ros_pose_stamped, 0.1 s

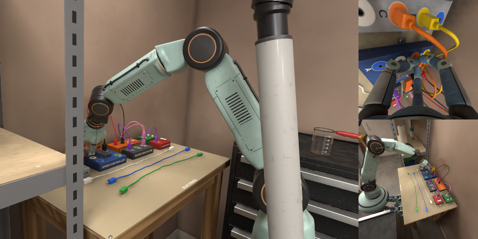R 619 61 57, 57 -20 -80, 74 -31 60, 5, tips 0 -6 144, 12 5 146, -12 5 146. Base. Camera -112 595 356, 53 -83 -19, -83 -55 8
pose: {position: {x: 0.6185, y: 0.0611, z: 0.0566}, orientation: {x: 0.786, y: 0.529, z: 0.189, w: 0.257}}
gripper: {position: 0.0054}
thumb: {thumb_x: 0.0000, thumb_y: -0.0060, thumb_z: 0.1439}
index: {index_x: 0.0118, index_y: 0.0046, index_z: 0.1461}
middle: {middle_x: -0.0123, middle_y: 0.0053, middle_z: 0.1463}
base: {forward: 0.0000, left: 0.0000, turn_left: 0.000}

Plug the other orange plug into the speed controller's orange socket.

pose: {position: {x: 0.6189, y: 0.0611, z: 0.0564}, orientation: {x: 0.787, y: 0.530, z: 0.188, w: 0.255}}
thumb: {thumb_x: 0.0000, thumb_y: -0.0170, thumb_z: 0.1459}
index: {index_x: 0.0138, index_y: 0.0076, index_z: 0.1451}
middle: {middle_x: -0.0143, middle_y: 0.0083, middle_z: 0.1453}
base: {forward: -0.0001, left: 0.0001, turn_left: 0.000}
